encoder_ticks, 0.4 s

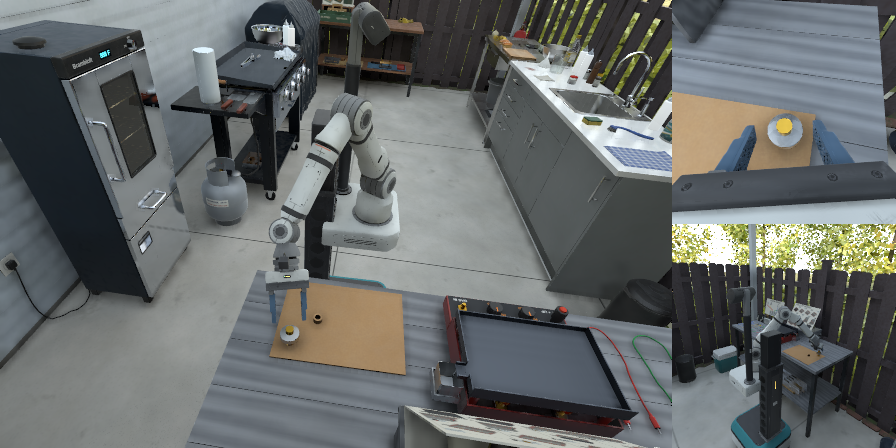R joints 121 31 106 76 31 71, -165 -598 941, 17 -68 -71, -97 -25 0, 66. Torso joints 451. Base. Camera -45 -1158 1726, -3 78 -63, 99 9 7
3420,2400,3255,2916,2397,2852,66,451,0,0,2048

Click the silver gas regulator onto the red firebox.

3415,2423,3249,2947,2390,2820,66,451,0,0,2048
